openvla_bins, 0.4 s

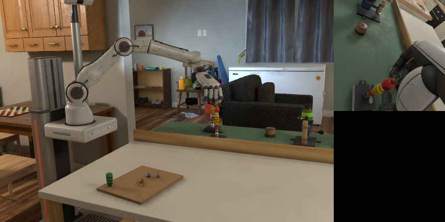R 257 -32 1914, 3 98 21, 55 16 -82, 20, tips 24 37 155, 24 95 157, 9 62 103, -14 57 91, -30 54 81. Base. Camera 535, -3 -98 -21

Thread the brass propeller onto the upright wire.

99 108 96 128 124 127 38 128 128 128 128 128 128 129 128 129 128 128 129 128 129 130 128 128 128
